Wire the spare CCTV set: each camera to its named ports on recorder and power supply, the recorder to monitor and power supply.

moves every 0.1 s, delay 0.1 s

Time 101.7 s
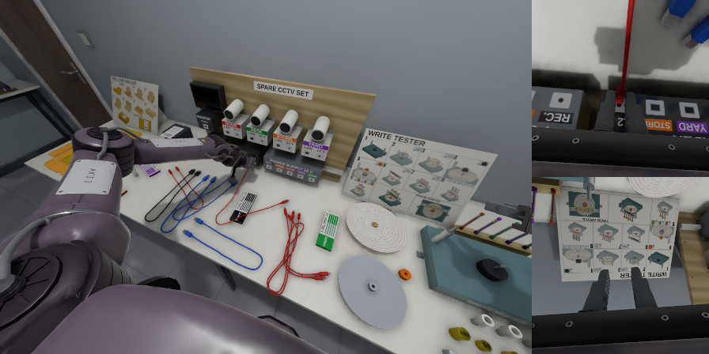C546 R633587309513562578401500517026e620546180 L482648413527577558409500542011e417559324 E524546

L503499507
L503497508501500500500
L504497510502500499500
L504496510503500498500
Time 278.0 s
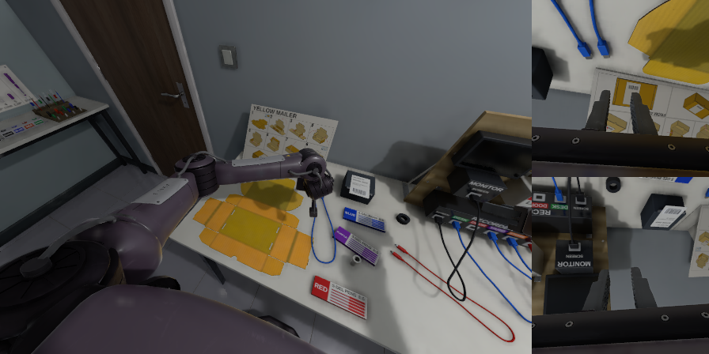C546 R632587309513562578401500517026e620550180 L545639370512574566402500519025e457578327 E524546

L518531505497495500500
L513523502497497500500
L509514501
L504507500
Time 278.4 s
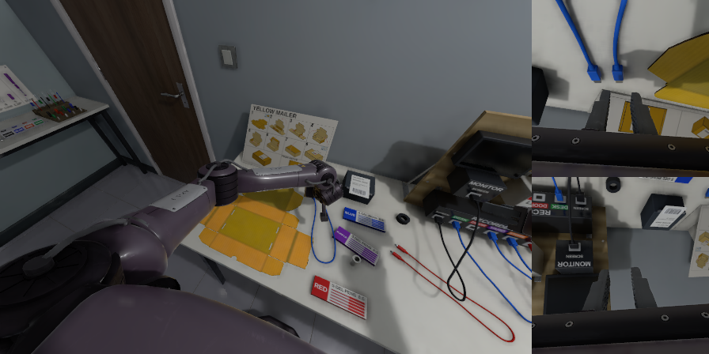C546 R632587309513562578401499517026e620550180 L553652373507577563401500512025e471582322 E524546

L500501499500500499500
hold
hold
L499505504
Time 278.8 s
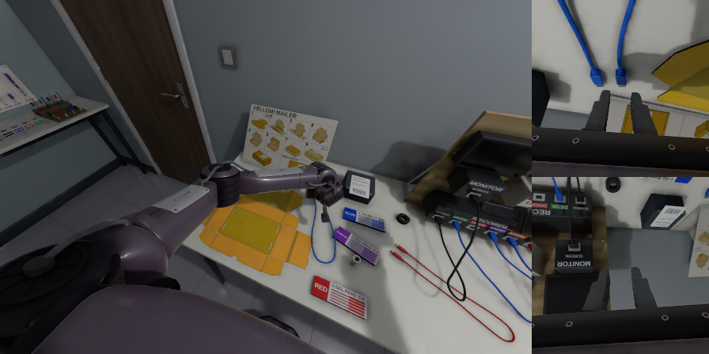C546 R632587309513562578401500517026e620550180 L554652373508577563401500511025e472582322 E524546

R497500500500500500497 L500512507
R492503505 L500515507501500500500
R485507512499500500500 L499514506
R475512520 L499513504
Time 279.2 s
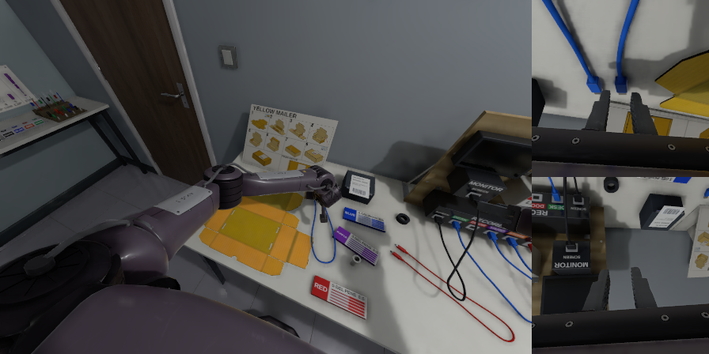C546 R629589312513562577401499517023e621551183 L554659376507577564401500511025e473583321 E524546

R467516526498500500500 L499511501500500500475
R463520529498500500500 L498506500
R462521531498500500500 L498500500
R461522531497500500500 L496490499e499494503
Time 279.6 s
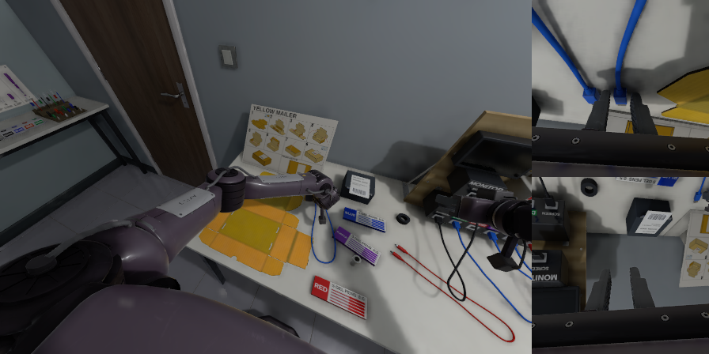C546 R616597323512564576401500517023e625556195 L554662377507577564401500511025e474584320 E524546

R460522531497500500500 L492481499500501500500
R461523531498500500500 L479475501500502500500
R461524531498500500500e493515549 L466472502500503500500
R461524530497500500500 L455476501500504500500
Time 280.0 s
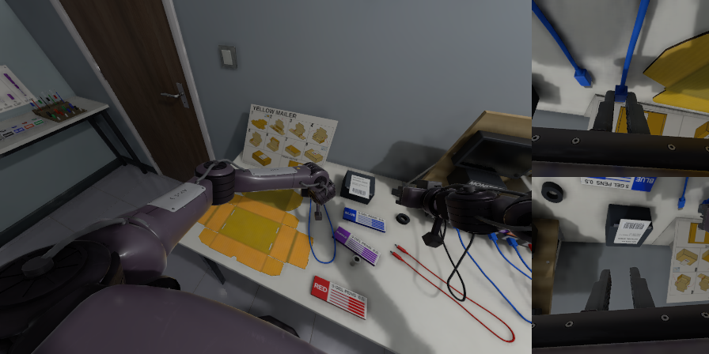C546 R599608337512567573401500516023e625565216 L548654377509576564401500514014e468581323 E524546

R462525530497500500500 L448483500500505500500e446489509
R464528529497501501500 L446489497500505500500e443487505
R466530528497501501500 L446493494499505500500e443488499
R468533527497500501500 L449497491499505500500e446488494
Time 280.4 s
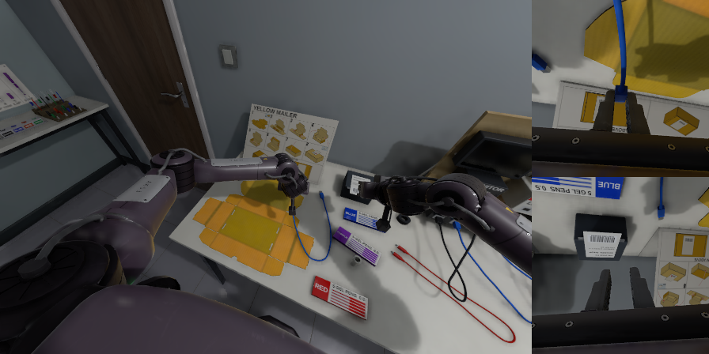C546 R582622352512571569402500517023e617573241 L523646376514577563402500522014e438575327 E524546

R470535527497500500500 L454499491500505500500
R474537527497501500500 L465500492
R476539526497501501500 L477500494500502500500
R481539524497501501500 L490500497
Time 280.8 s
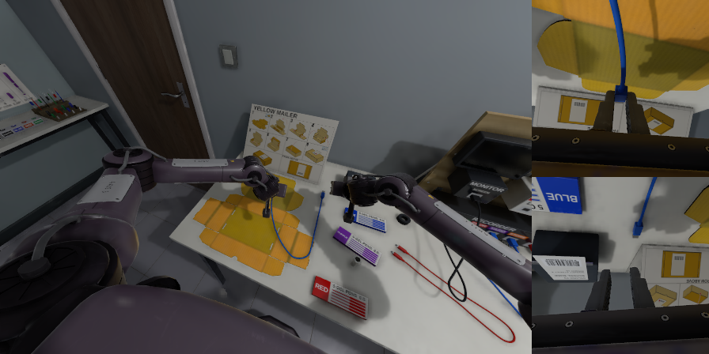C546 R570639365512575565402500518023e605580256 L508646373518577562404500527014e421571323 E524546

R485536522498501501500e470508525
R490527516 L501499498
R495517509499500500500
R498508502
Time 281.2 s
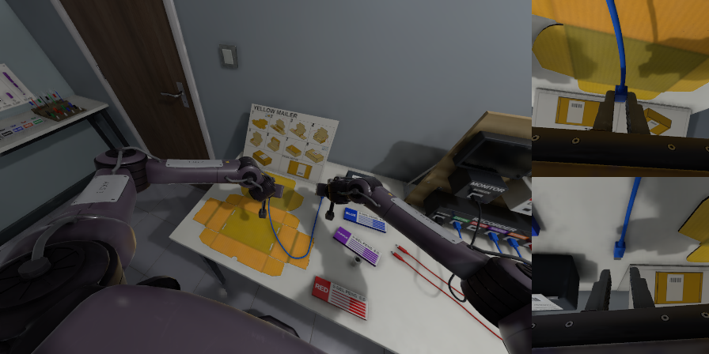C546 R564652373512577562402500519023e595583264 L507647372518577562404500528014e420571322 E524546

R500501499
L500499499
hold
hold
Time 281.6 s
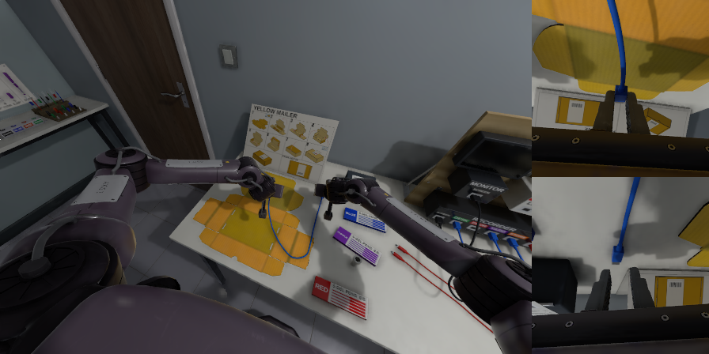C546 R564652373512577562402500519023e595583264 L507647373518577562404500528014e420571322 E524546

hold
R502499499 L501499499
L502499499
hold
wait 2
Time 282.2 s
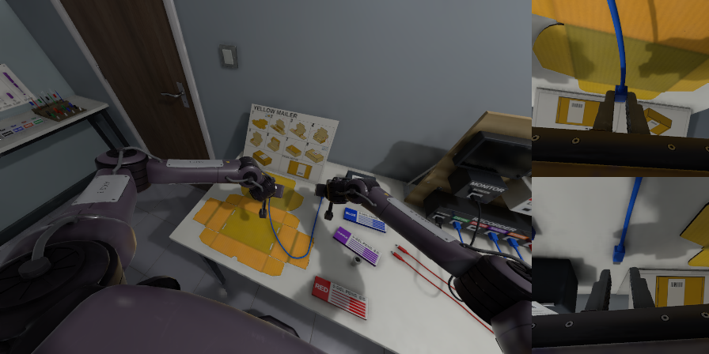C546 R565652373512577562402500519023e595583264 L507647373518577562404500528014e420571323 E524546

R501502500501503500503
R502505501502505500500
R501508503502507500500
R502510504502509499500
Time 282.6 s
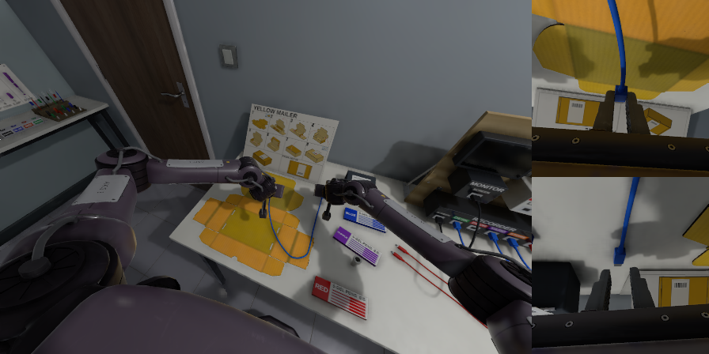C546 R565655375517576563403500526023e592585265 L507647373518577562404500528014e420571323 E524546

R502512503502507499503
R501511502502505500500
R501510501
R501509500
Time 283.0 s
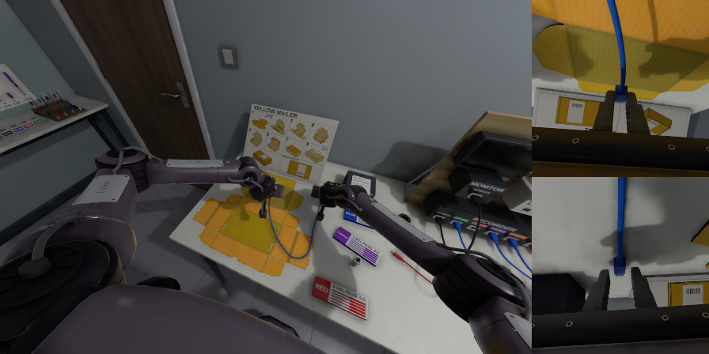C546 R566660376522575563406500534026e588587266 L507647373518577562404500528014e420571323 E524546

R501505499
hold
R500499498
R500499498500500500474
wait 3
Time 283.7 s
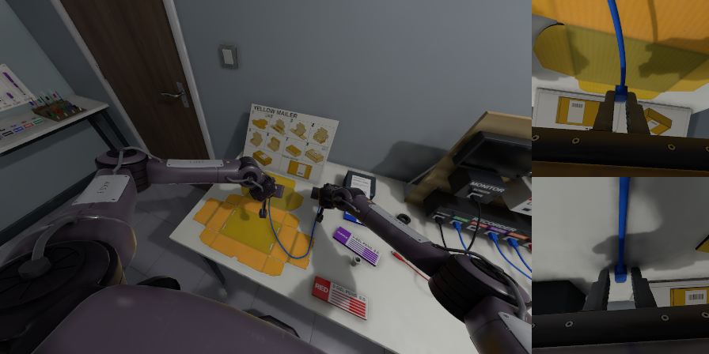C546 R566662376522575563406500534026e587588266 L507647373518577562404500528014e420571323 E524546

hold
hold
R500497498
R500490498
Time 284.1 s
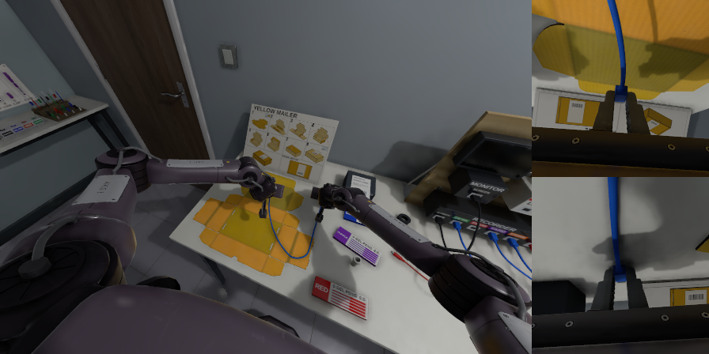C546 R566662376522575563406500534014e588588266 L507647373518577562404500528014e420571323 E524546

R500481497500499500500 L500498499
R500470494501498500500e512489499 L500491499501502500500
R500460492501497499500 L501481499502504500500
R501452489501496499500 L501469500502506499500
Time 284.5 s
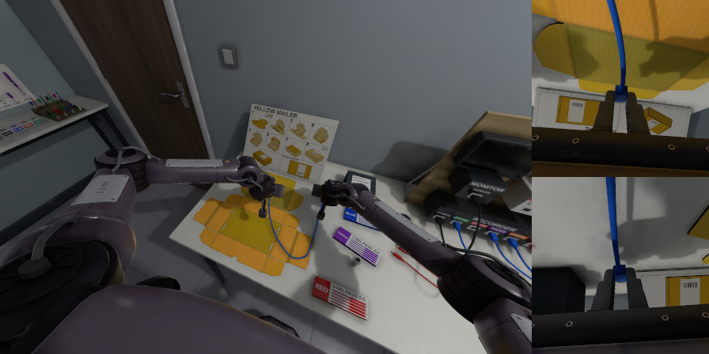C546 R565652375521574564405500532014e593584264 L507644373519576562405500530014e418569322 E524546

R502449487502495500500 L500458501503508499500e487484497
R504449485503495500500 L500452500504510499500e485480496
R505450484503495499500 L500449499504511498500e483481493
R508451482503494499500e520485488 L500447498503511498500e482483491
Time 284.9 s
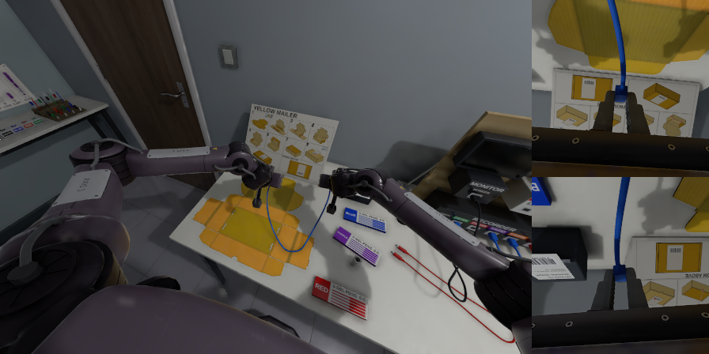C546 R566630369517572568403500524014e603578259 L507626373529573562409500542014e410561320 E524546

R509452480503494499500e520484485 L499448496503512499500e485484492
R512454478503495500500e519485483 L500448494504513498500e485485490
R515456476502495500500 L501449493504512497500
R518458474502495500500 L503452493503511498500
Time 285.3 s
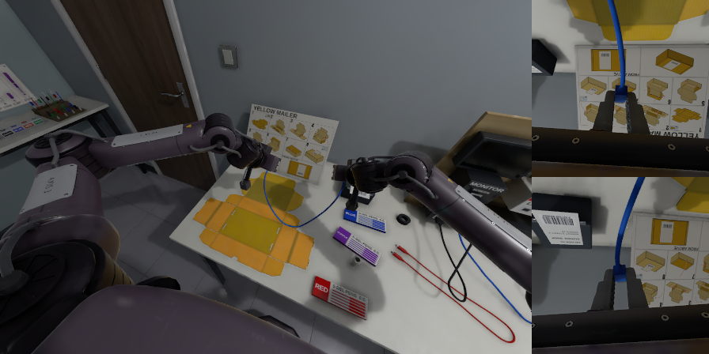C546 R571609361512568572401500516014e612572251 L507603372543568559419500559014e402555315 E524546

R520461472502496500500 L506458494503510498500
R525465470501496500500 L506469496502507498500
R529470469501497500500 L505479497501505499500
R532477467501498500500 L502489498
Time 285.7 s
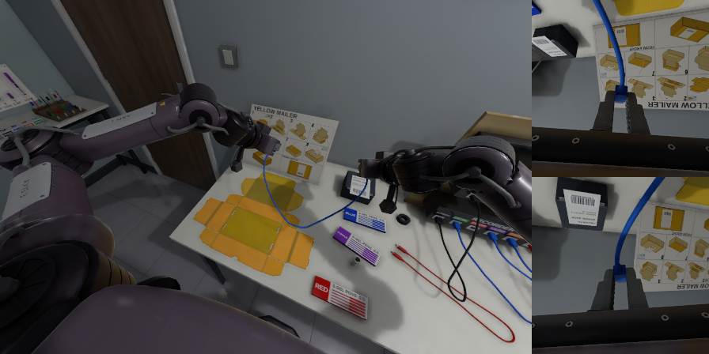C546 R580593348507566575400500510014e621567238 L509587370552565555427500569014e401552314 E524546

R534482466501498500500e517489455
R533487467
R530491471501500500500 L500500498
R523496479501500500500
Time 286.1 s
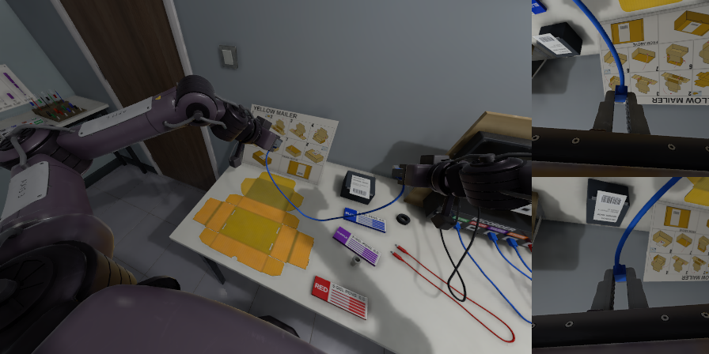C546 R595586334506565576400500508014e626563218 L509585370553565555428500570014e401552314 E524546

R515498486
R507498493
hold
hold
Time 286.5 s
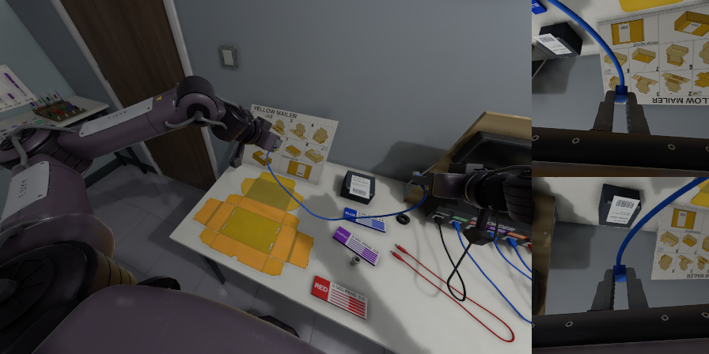C546 R600585329506564576400500507014e627561212 L509585370553565555428500570014e401552314 E524546

hold
hold
hold
hold
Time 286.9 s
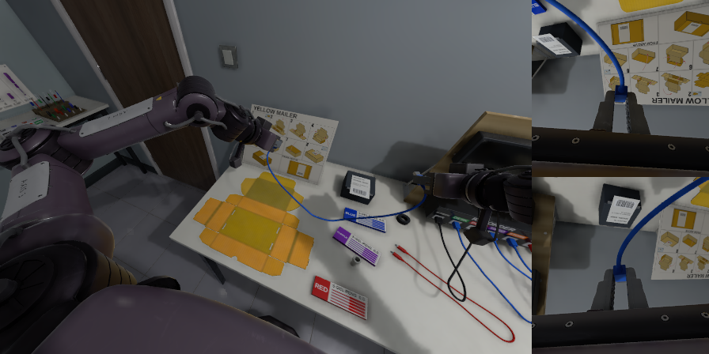C546 R600585329506564576400500507014e627561212 L509585370553565555428500570014e401552314 E524546

R499500499
L499499499
hold
hold
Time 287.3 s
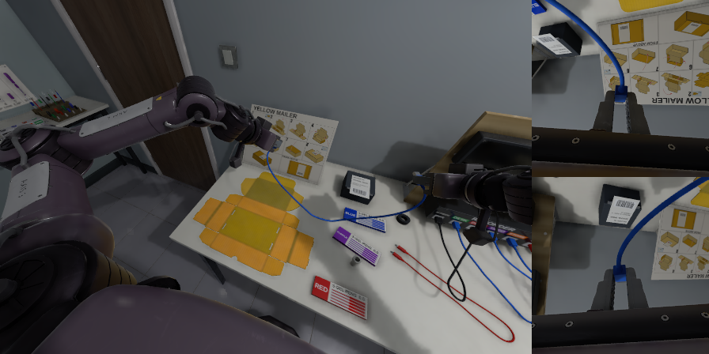C546 R600585329506564576400500507014e627562212 L509585370553565555428500570014e401552314 E524546

hold
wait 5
B500498500
B500492500
B500485500
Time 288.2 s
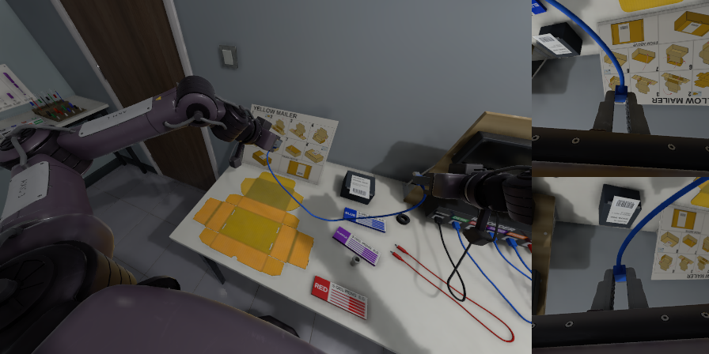C546 R600585329506564576400500507014e628562212 L509585370553565555428500570014e402552313 E524546

B500478501
B500471501
B500465500
B500460500
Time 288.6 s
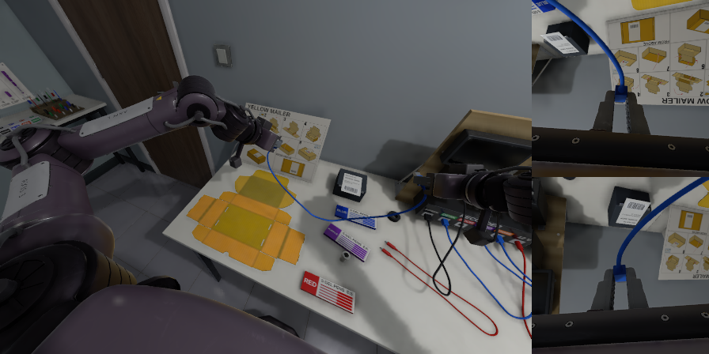C546 R601585329506564576400500507014e626561212 L510585370553565555428500570014e400552314 E524546

B500455501
B500450501
B500445501
B500441500
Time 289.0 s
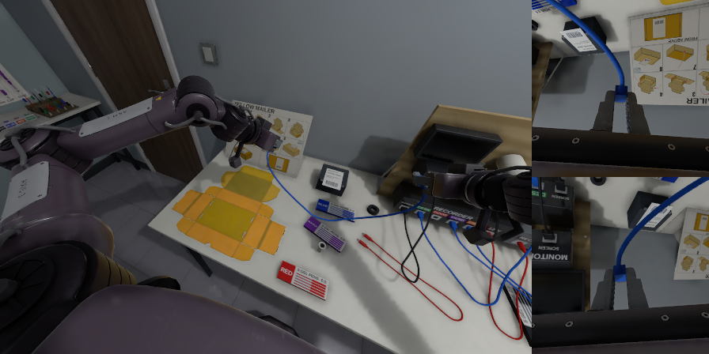C546 R600585329506564576400500507014e628562212 L509585370553565555428500570014e402552313 E524546

B500439500
B500437501
B500435501
B500435501
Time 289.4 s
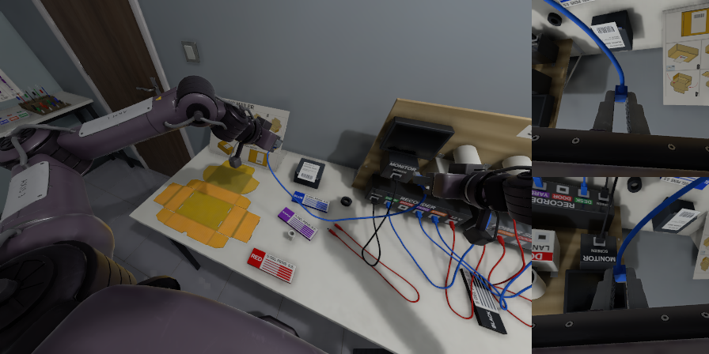C546 R600585329506564576400500507014e623562213 L509585370553565555428500570014e398552315 E524546

B499435501
B499435501
B500436501
B500439501
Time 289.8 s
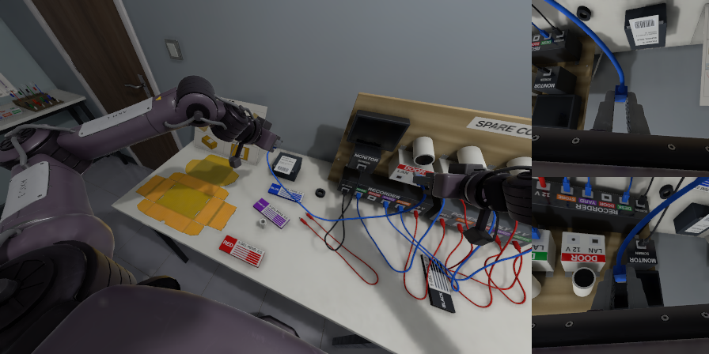C546 R600585329506564576400500507014e627562212 L509585370553565555428500570014e401552314 E524546

B500442501
B500445500
B500449500
L498499499 B500454501
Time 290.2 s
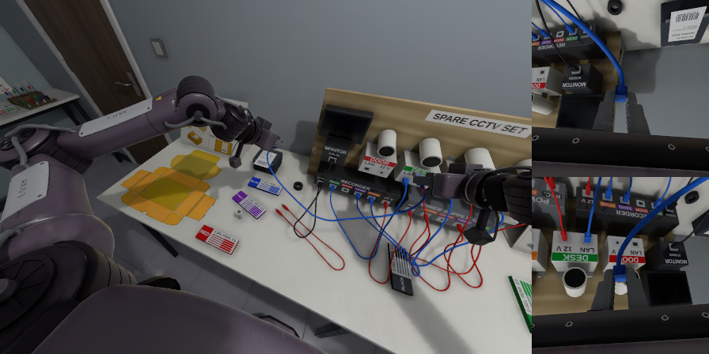C546 R600585329506564576400500507014e626562212 L509585370553565555428500570014e400552314 E524546

B500459501
B500465501
B500471500
B500478500
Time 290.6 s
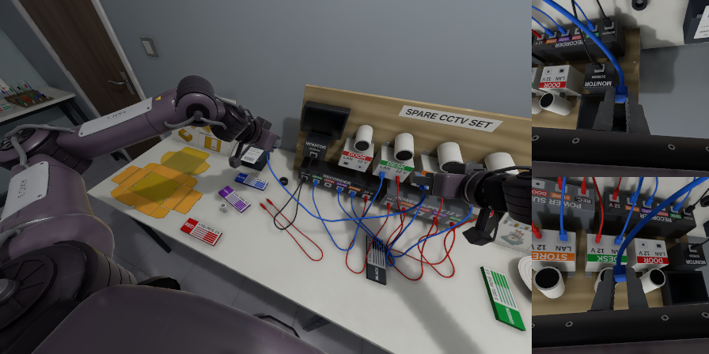C546 R600585329506564576400500507014e625562213 L509585370553565555428500570014e399552315 E524546

B500485500
B500491500
hold
hold
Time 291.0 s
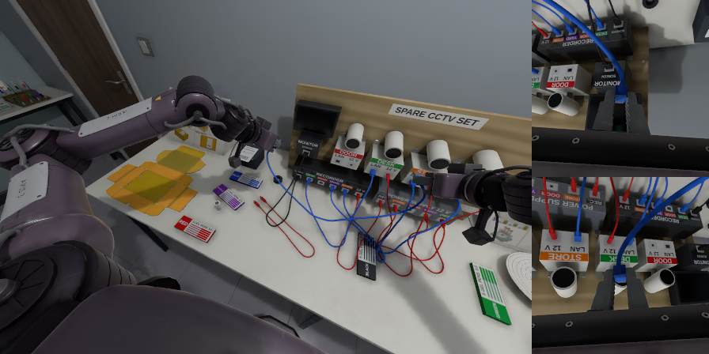C546 R600585329506564576400500507014e626562212 L509585370553565555428500570014e400552314 E524546

hold
hold
hold
hold
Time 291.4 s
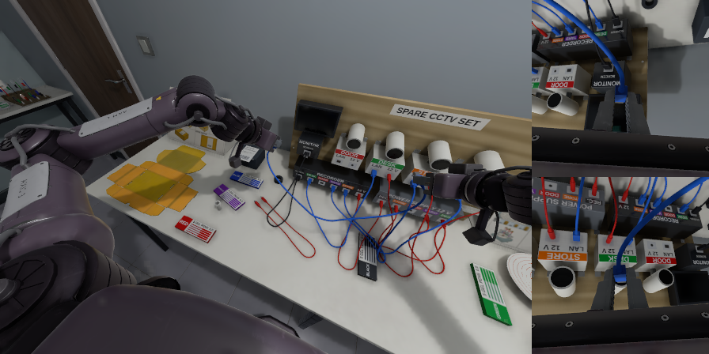C546 R600585329506564576400500507014e627562212 L509585370553565555428500570014e401552314 E524546

L507502495
L515505491500499500500
L524510486499498501500
L532514483499497501500
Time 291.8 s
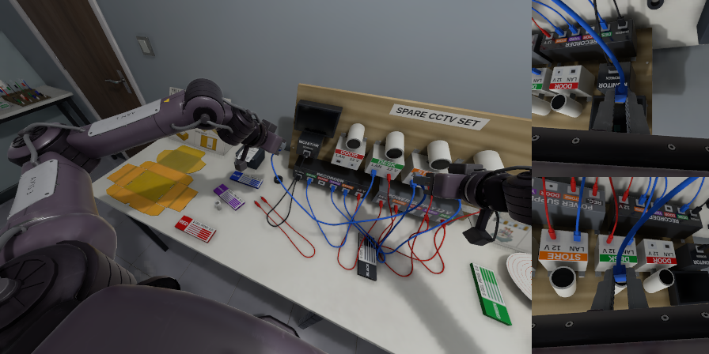C546 R600585329506564576400500507014e627562212 L514587368552565555427500569014e404552316 E524546

L538517481499497501500
L540520479499496501500e545503525
L539523480499495501500
L538525482499495502500
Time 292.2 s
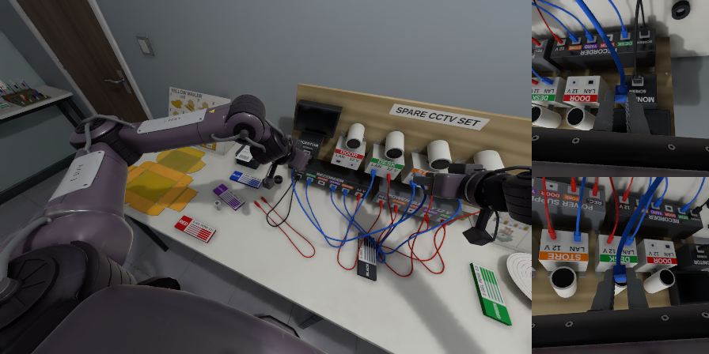C546 R600585329506564576400500507014e627562212 L533597358547567557423500564014e426554328 E524546

L534531486498495502500
L530537490497494502500
L524542496496492502500e540516504
L519544502497492502500e534516500
